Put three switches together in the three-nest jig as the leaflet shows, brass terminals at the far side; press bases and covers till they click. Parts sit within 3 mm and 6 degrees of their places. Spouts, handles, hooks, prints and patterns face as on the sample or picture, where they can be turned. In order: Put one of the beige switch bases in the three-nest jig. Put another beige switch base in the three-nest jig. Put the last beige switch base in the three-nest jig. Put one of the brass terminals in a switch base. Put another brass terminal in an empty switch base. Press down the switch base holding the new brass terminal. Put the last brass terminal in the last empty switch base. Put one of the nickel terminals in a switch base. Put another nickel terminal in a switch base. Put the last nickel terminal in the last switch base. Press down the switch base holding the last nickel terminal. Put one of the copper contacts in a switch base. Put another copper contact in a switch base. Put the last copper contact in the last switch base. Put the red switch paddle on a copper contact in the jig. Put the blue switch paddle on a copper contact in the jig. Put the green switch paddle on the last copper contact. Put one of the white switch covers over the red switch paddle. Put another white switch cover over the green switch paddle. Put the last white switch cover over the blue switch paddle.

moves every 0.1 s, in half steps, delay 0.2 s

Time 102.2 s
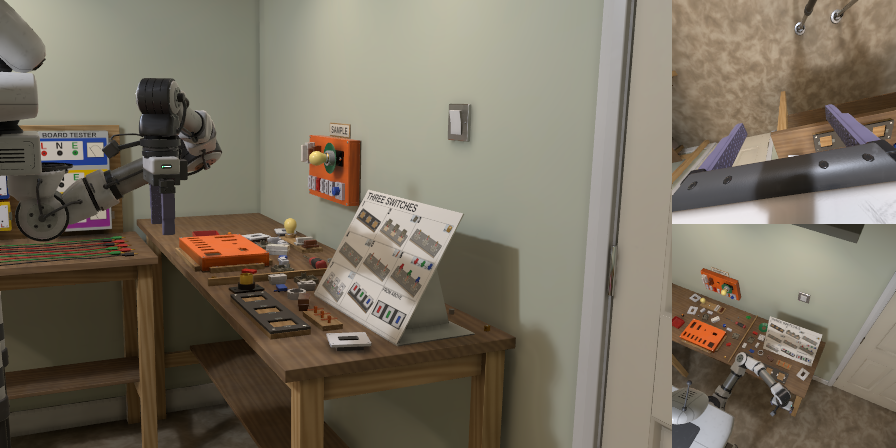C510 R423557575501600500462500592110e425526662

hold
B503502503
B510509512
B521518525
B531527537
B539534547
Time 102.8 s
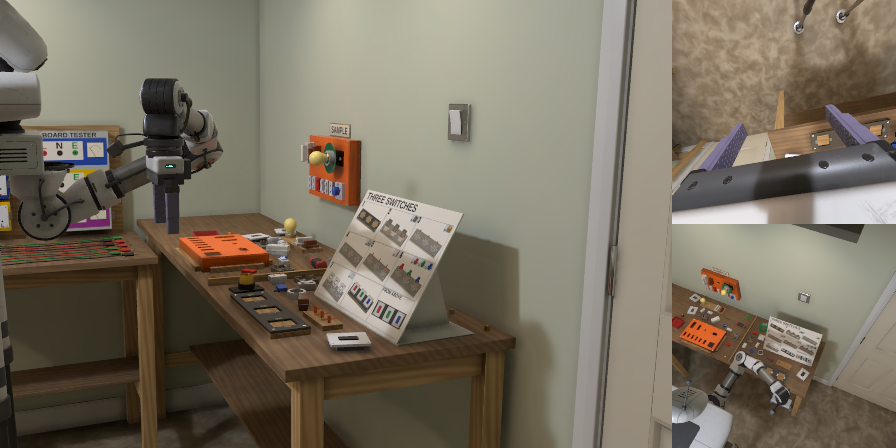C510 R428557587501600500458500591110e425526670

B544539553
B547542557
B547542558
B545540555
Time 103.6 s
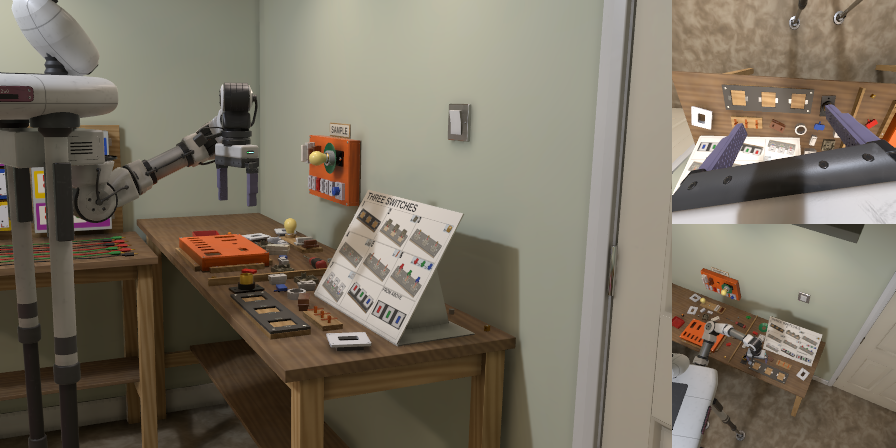C510 R447557667501600500435501576110e421526750

hold
hold
hold
hold
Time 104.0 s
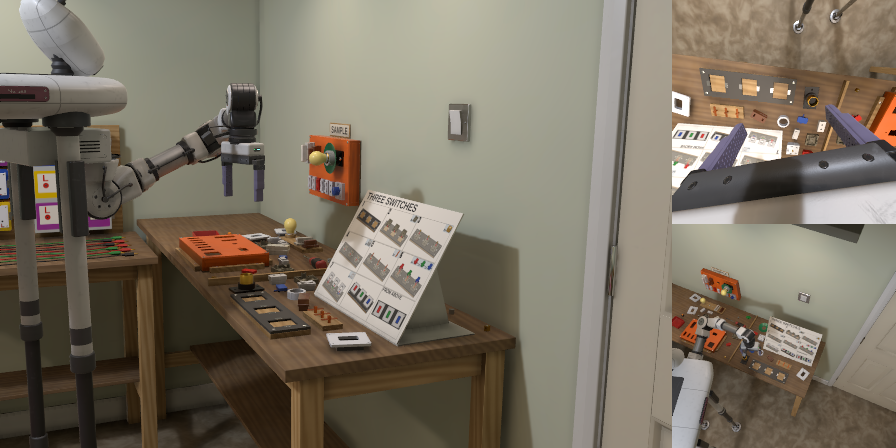C510 R448557675501600500433500574110e419526758

hold
hold
hold
R499502520500498500460
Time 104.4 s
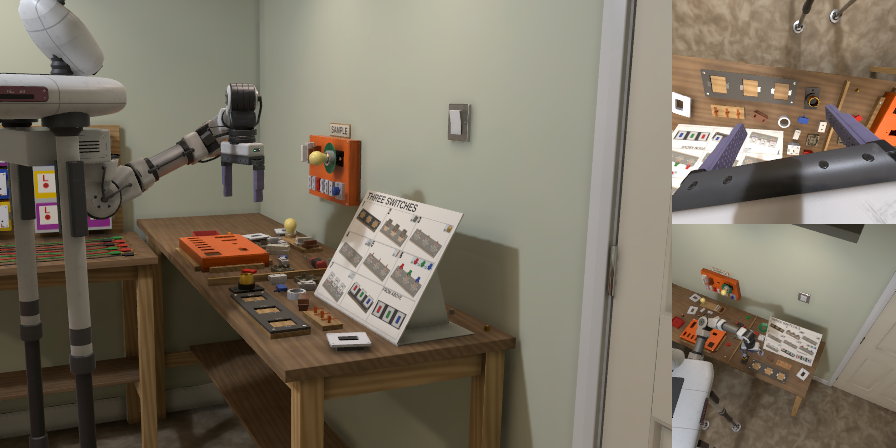C510 R448557675501600500432500574110e419526758

R499506546500496500460
R498516576500492500460
R497524596500486500460
R497530608500480500473
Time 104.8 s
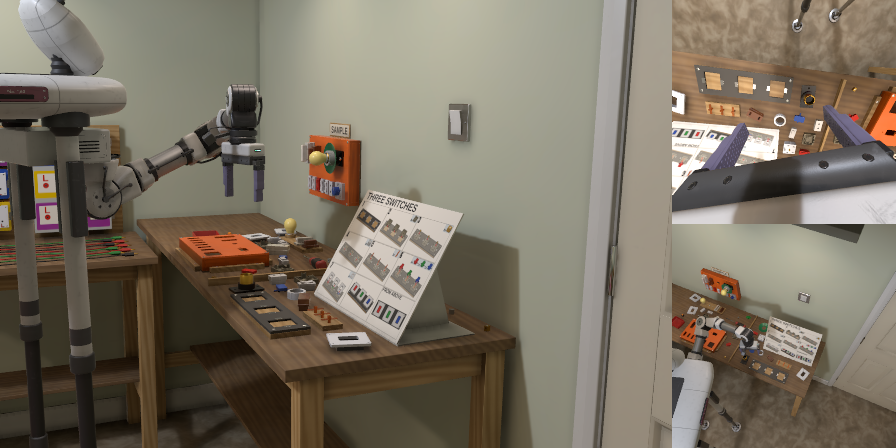C510 R448558684501600500430500572090e416528764

R498530612500476500500e418504577
R498532612500474500500e410496571
R496530612500474500500
R496532612500472500500
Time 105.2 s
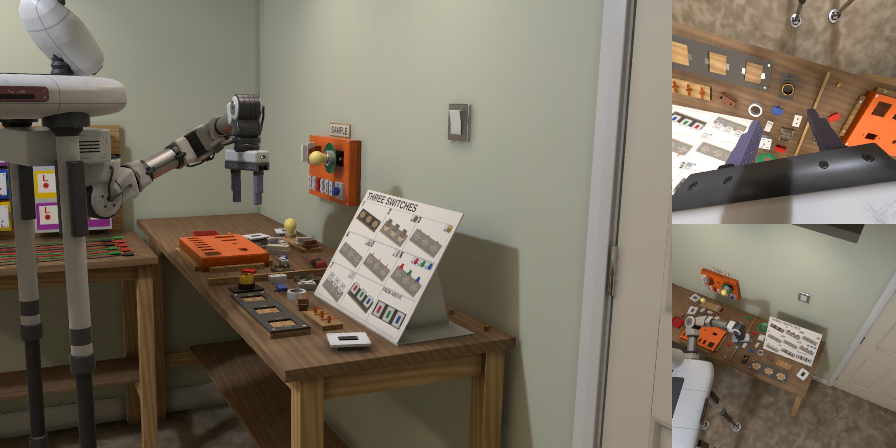C510 R448565706501600500420501560063e400530781

R496532614502470502500e416510547
R496532612502468502500e411492537
R496530612500468500500e417498531
R498530612500468500500
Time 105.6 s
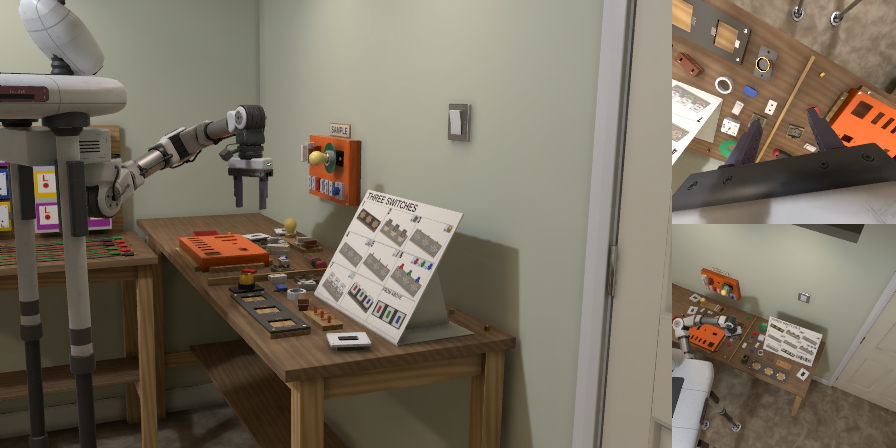C510 R447572732500600500408500539063e384533791

R498532612500468500500
R496534612502466500500
R496532612502466500500
R496532612500466500500
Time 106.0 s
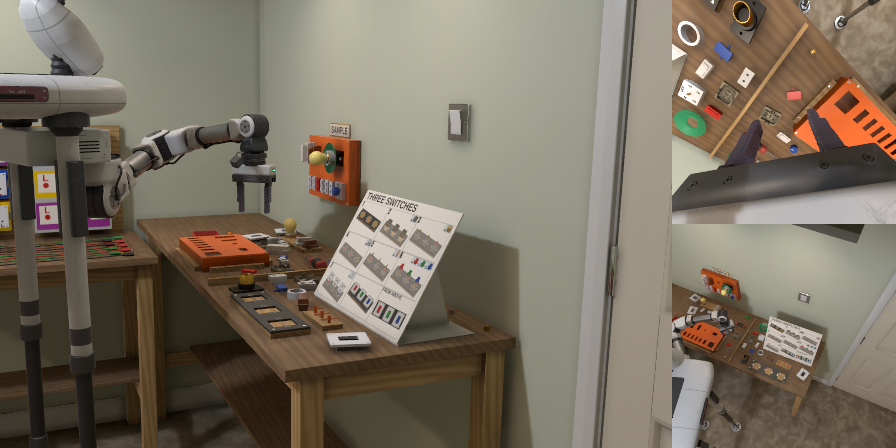C510 R448578753500600500402500520063e370537797

R498532612500466500500
R496532612500466500500
R496532612502466500500
R496532612502468500500
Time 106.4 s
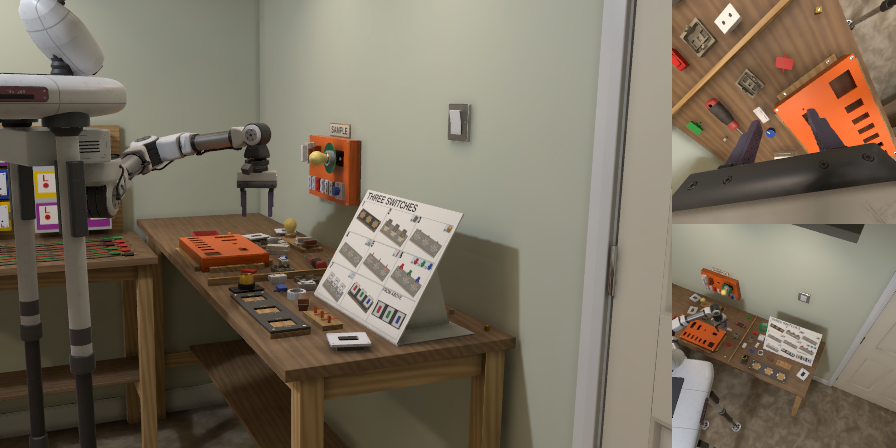C510 R447584776500600500400500496063e361541799

R498532612500468500500
R498534612500468500500
R496534612502470500500
R496532612502472500500
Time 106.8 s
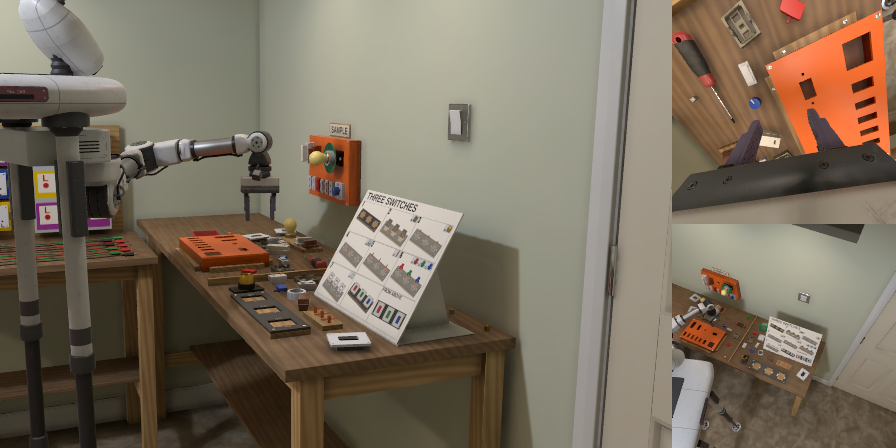C510 R447592802500600500405500470063e358545801

R496532612500472500500
R499532610500474500500
R499534610502476500500
R499532604502480500500
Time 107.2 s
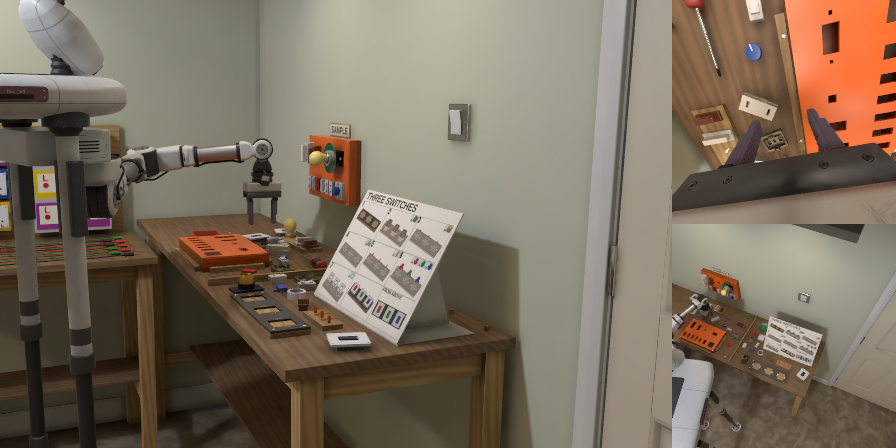C510 R447598825500600499412499452063e360549801

R499534596500482500500
R500530572500488500500
R501524546502494500500
R501514520
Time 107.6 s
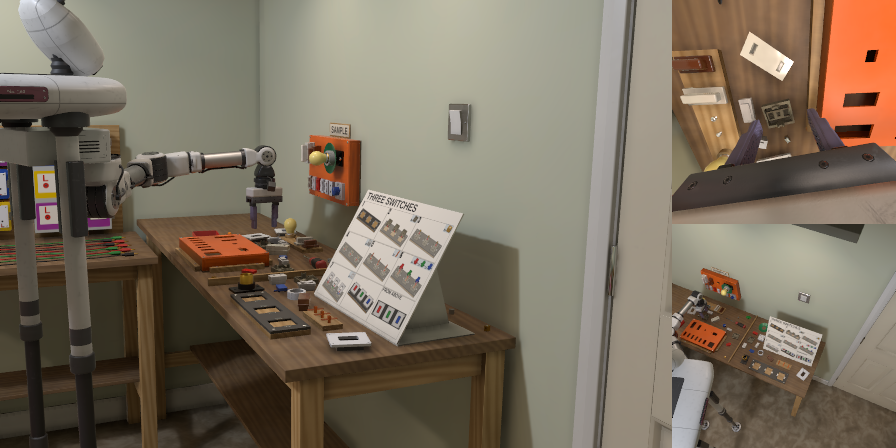C510 R447604843499600499418499443063e367552800

hold
hold
hold
hold
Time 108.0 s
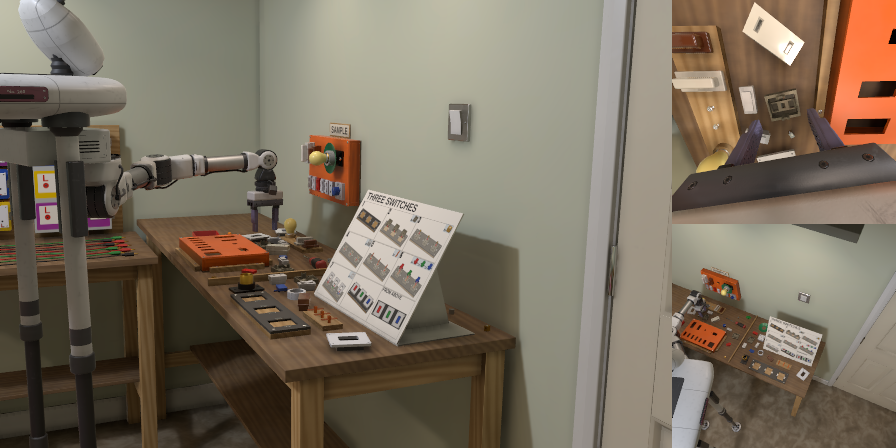C510 R447606844500600500418500443063e368553800

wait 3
R500518502
R500536502500502500500
R500552502
R500554502502502500500
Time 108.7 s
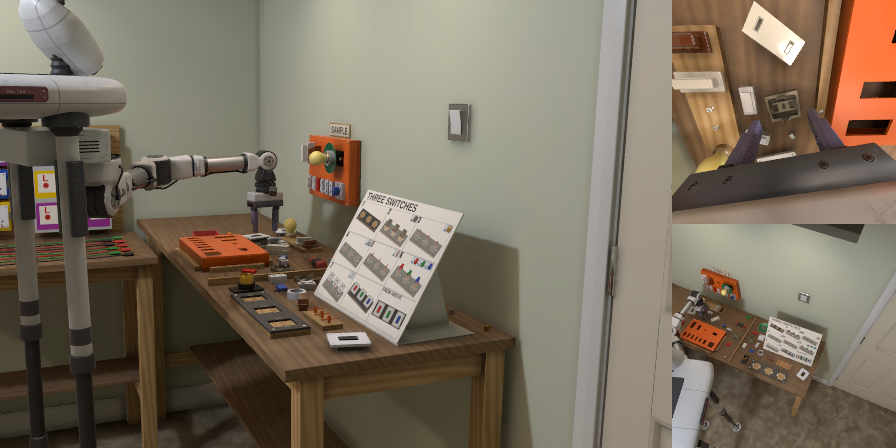C510 R447609844500600500418500443063e368555800

R500546500
R500530500
R500514500
hold
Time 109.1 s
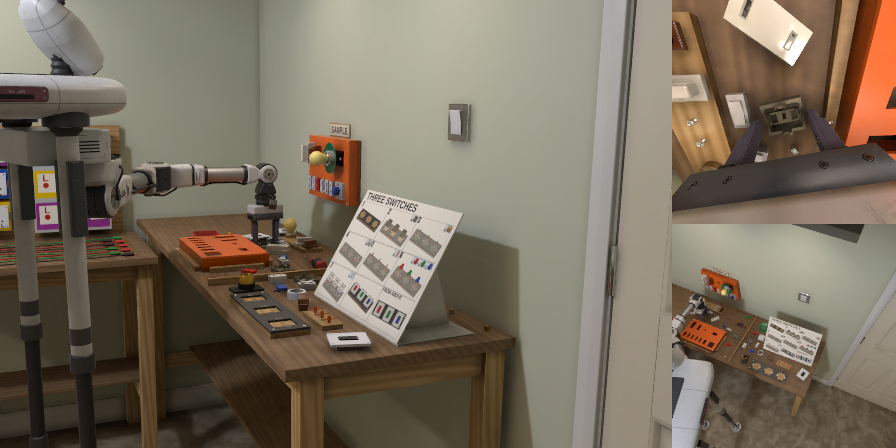C510 R447618844500600501417500444063e368559801

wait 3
R502500498
R502500496
hold
R500500498
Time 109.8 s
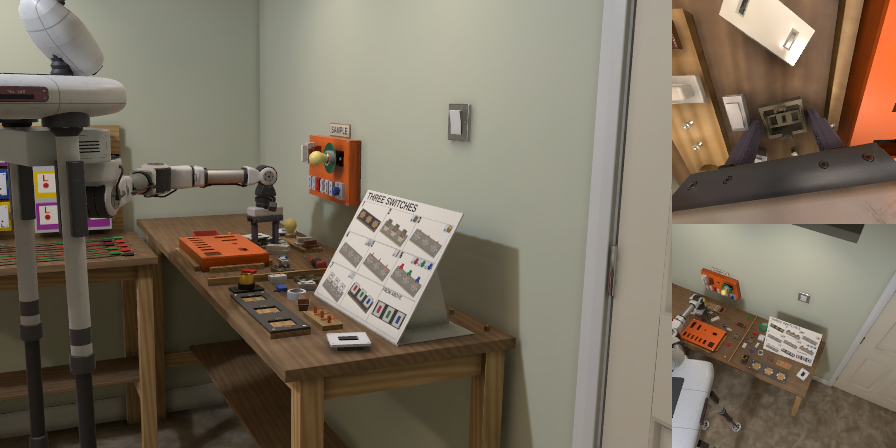C510 R448619844500600501417500444063e368560801

hold
hold
hold
R500500500500500500481
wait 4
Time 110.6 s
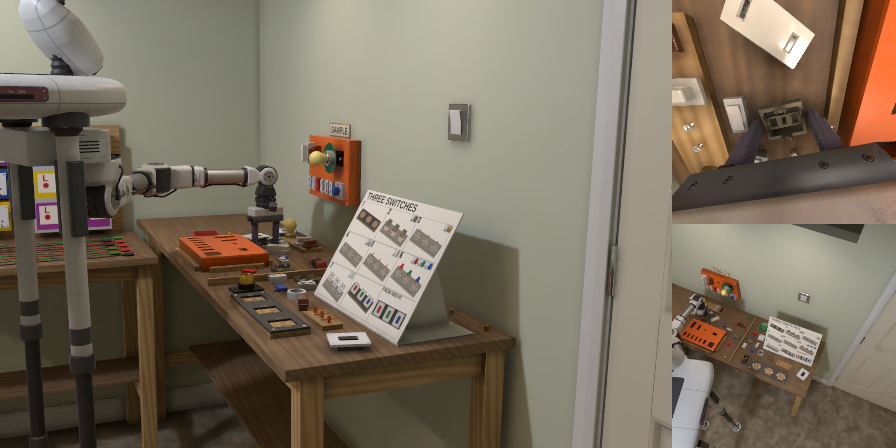C510 R448619844500600501417500444060e368560801

hold
R500488500
R500466498
R501442484
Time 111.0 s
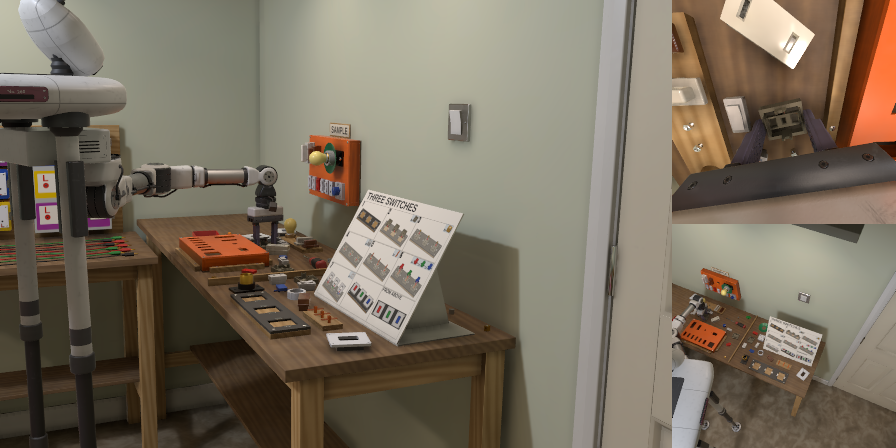C510 R448618844500600501417500444053e368559801

R503426458500502500500
R506434428
R507458402500502500500
R508482386498504500500
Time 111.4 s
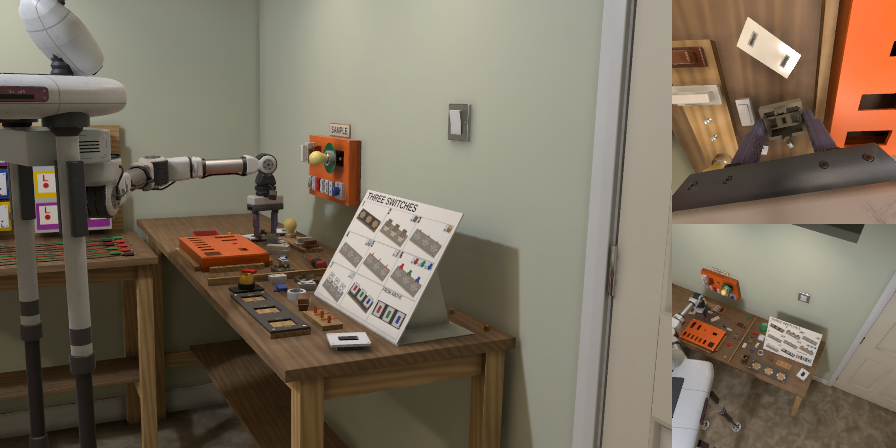C510 R448605836500600501417501444053e364552801

R508494382498504500500
R508500380498504500500
R508500380498504500500
R510500380498504500500
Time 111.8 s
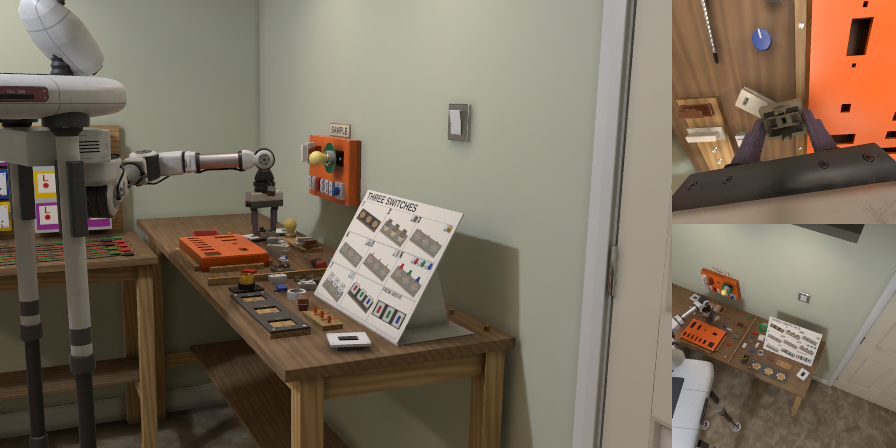C510 R449603812500600501415501447053e359550801

R510500380500504500500e512500498
R510500380500504500500e518502499
R508500380498506500500
R508498380498506500500
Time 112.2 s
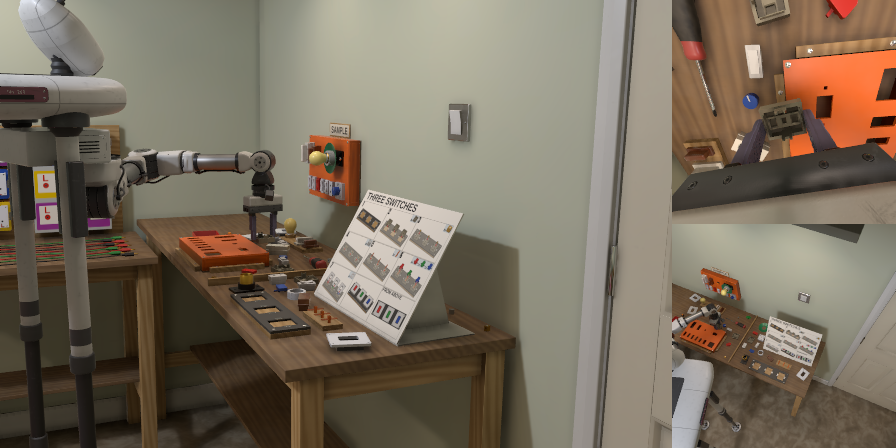C510 R450603785500600501414501449053e360550801

R508500380
R510498382500504500500
R510500382500506500500
R508500380
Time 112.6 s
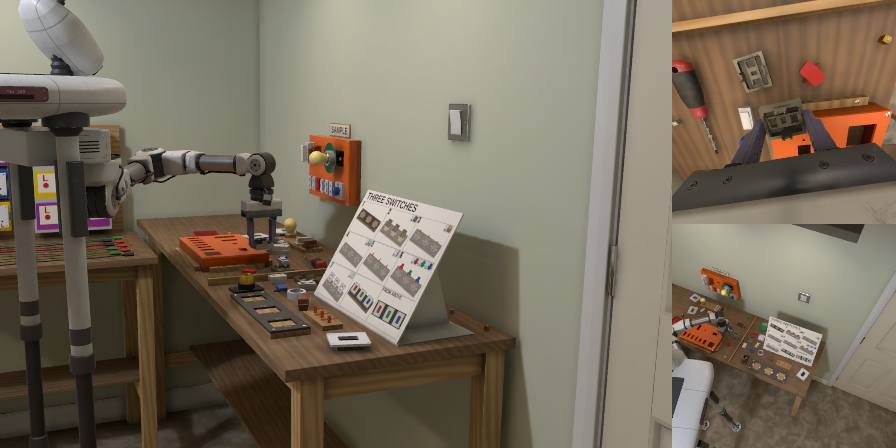C510 R451603763500600501412501452053e368548800

R508500380498504500500
R508500380498506500500
R508500380
R508500380500504500500
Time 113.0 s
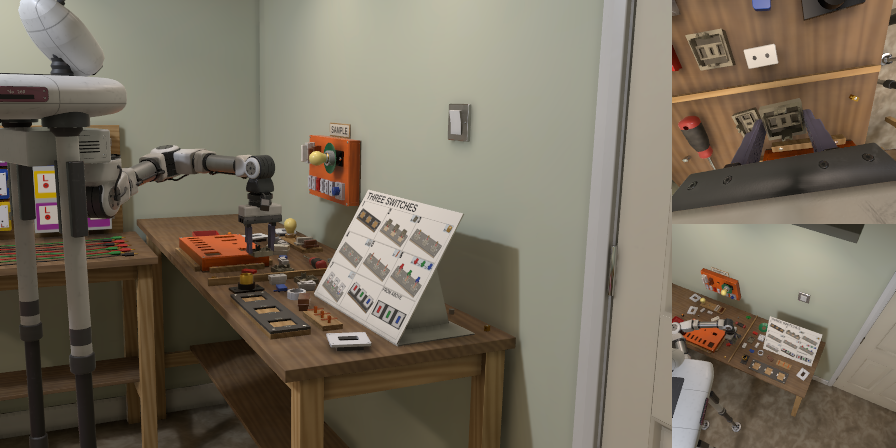C510 R452603736500600501410500456053e381546795

R508498382500504500500
R508500382500506500500
R508500380
R508500380498504500500
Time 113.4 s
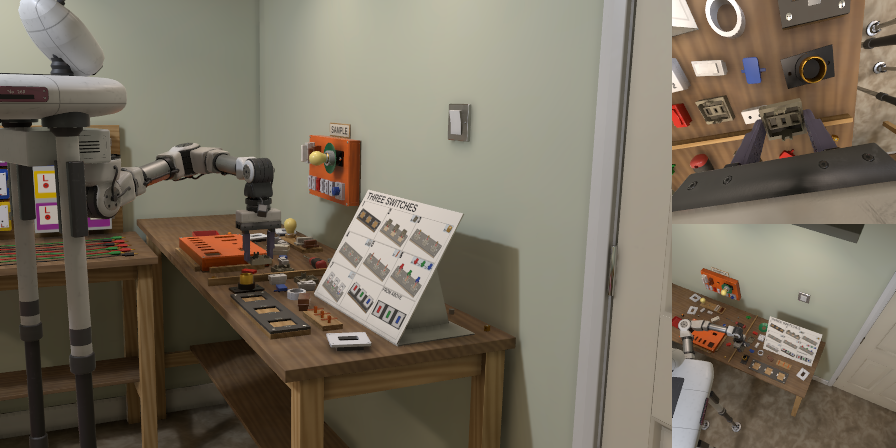C510 R453604711500600501409501459053e398543786

R510500380e582502433
R508506384500504498500
R507516390
R505526412500502500500
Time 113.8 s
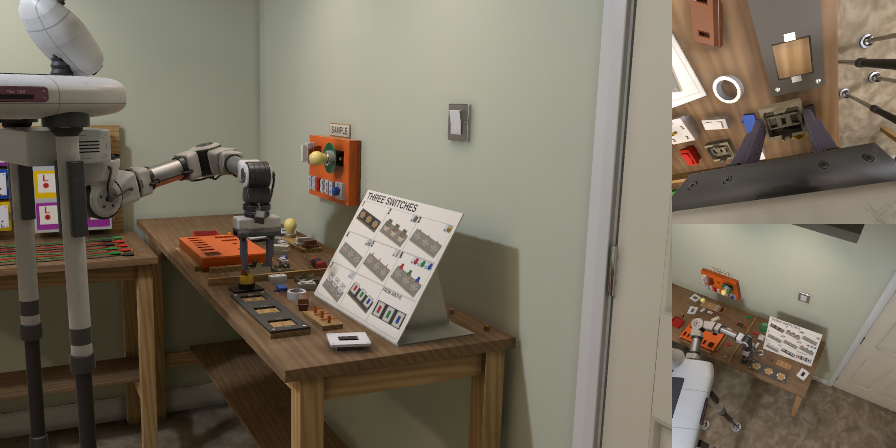C510 R454604687501600501408501461053e415543772

R504532446
R503528476
hold
hold
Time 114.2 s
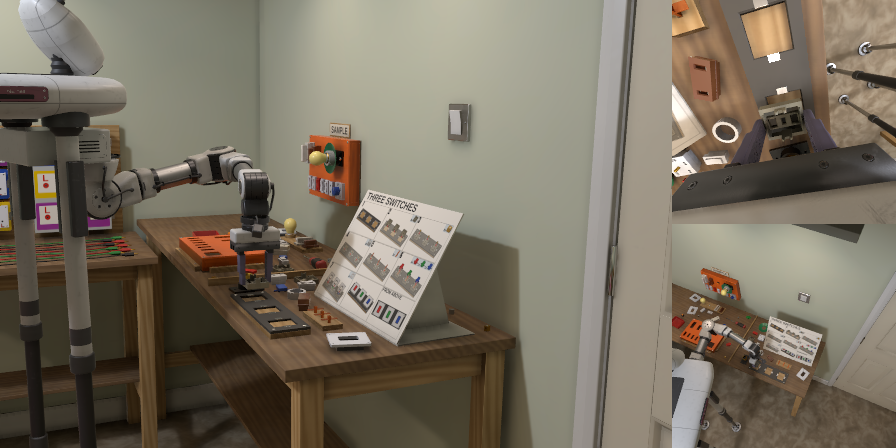C510 R455610677500600501408501461053e424545762

R500500500
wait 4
R496516500
R494530500
R494532500
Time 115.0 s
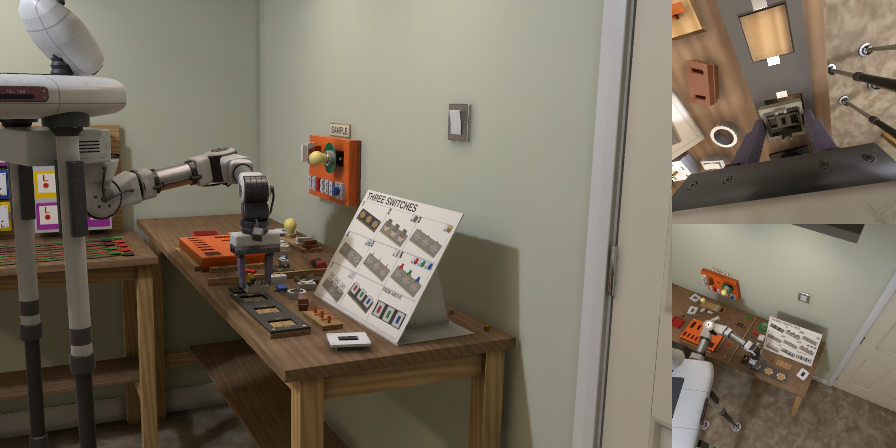C510 R455610677500600501408501461053e424546762

R498526500
R500524500
R500522500
R500526500
